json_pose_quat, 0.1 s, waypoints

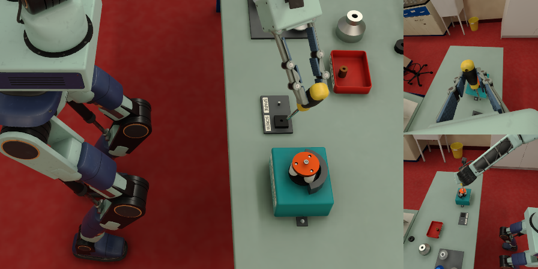R 543 -226 1063, 31 -67 -67, -91 -42 1, 32. Base. Camera 337 -857 1891, 1 54 -84, 100 0 1
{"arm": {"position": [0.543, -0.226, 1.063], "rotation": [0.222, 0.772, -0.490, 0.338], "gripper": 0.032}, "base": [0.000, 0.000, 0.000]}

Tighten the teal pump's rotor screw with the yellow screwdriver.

{"arm": {"position": [0.543, -0.251, 1.088], "rotation": [0.330, 0.665, -0.547, 0.387], "gripper": 0.023}}
